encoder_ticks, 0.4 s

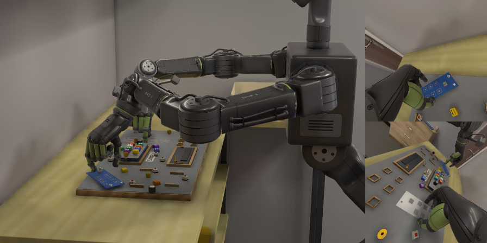R joints 80 40 -80 72 115 -73 -65, 534 -161 33, -1 1 -100, -4 100 1, 28, tips 15 17 124, 15 77 125, 6 44 75, -10 40 66, -21 39 59. L joints 82 37 -81 93 49 -95 89, 576 211 61, -3 -3 -100, -80 -60 4, 29, tips 15 -16 125, 15 -77 125, 6 -44 75, -10 -40 66, -21 -39 60. Torso joints 334. Base. Camera 174 1693 581, 13 -96 -26, -99 -13 0
2956,2498,1132,2872,3358,1219,1309,28,15,17,124,15,77,125,6,44,75,-10,40,66,-21,39,59,2983,2468,1129,3103,2607,969,3063,29,15,-16,125,15,-77,125,6,-44,75,-10,-40,66,-21,-39,60,334,0,0,2048

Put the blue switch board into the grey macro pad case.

2953,2496,1133,2870,3358,1220,1306,10,15,23,125,15,69,125,6,44,75,-10,40,67,-20,39,59,2957,2469,1123,3101,2586,996,3070,29,15,-17,125,15,-77,125,6,-44,75,-11,-40,66,-21,-39,60,334,0,0,2048
